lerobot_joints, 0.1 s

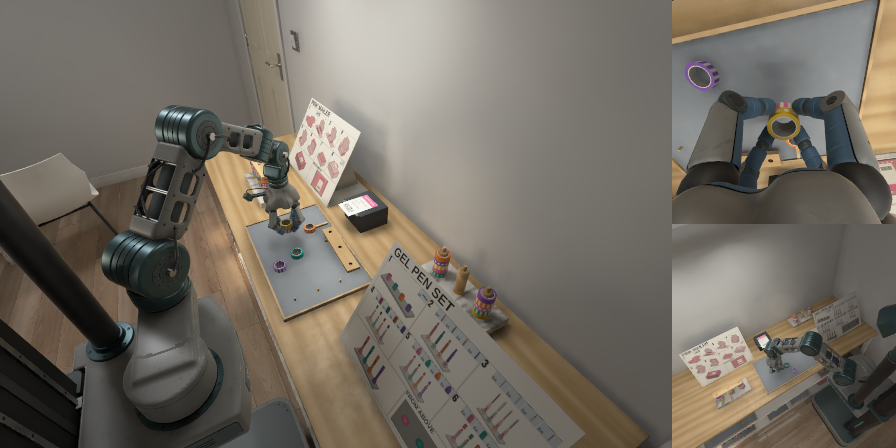R joints -85 47 39 92 0 49 4, 416 436 70, 1 0 -100, 83 56 1, 36, tips 0 -28 157, 28 0 157, 0 27 157, -27 0 157. Torso joints 581. Base. Camera 217 -404 757, 31 71 -64, 89 -44 -5
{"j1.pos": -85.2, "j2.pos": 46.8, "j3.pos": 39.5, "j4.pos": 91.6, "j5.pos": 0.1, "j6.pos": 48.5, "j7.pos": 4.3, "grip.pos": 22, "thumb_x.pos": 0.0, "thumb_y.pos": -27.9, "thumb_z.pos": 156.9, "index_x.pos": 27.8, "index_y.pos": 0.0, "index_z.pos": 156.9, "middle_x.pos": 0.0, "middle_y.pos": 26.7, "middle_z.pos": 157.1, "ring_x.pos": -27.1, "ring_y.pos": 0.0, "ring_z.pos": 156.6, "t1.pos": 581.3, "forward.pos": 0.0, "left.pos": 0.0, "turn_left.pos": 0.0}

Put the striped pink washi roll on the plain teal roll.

{"j1.pos": -85.5, "j2.pos": 52.6, "j3.pos": 35.5, "j4.pos": 97.0, "j5.pos": -0.4, "j6.pos": 47.6, "j7.pos": -9.2, "grip.pos": 13, "thumb_x.pos": 0.0, "thumb_y.pos": -22.5, "thumb_z.pos": 154.9, "index_x.pos": 18.9, "index_y.pos": 0.0, "index_z.pos": 153.5, "middle_x.pos": 0.0, "middle_y.pos": 16.7, "middle_z.pos": 153.1, "ring_x.pos": -19.3, "ring_y.pos": 0.0, "ring_z.pos": 153.6, "t1.pos": 581.6, "forward.pos": 0.0, "left.pos": 0.0, "turn_left.pos": 0.0}
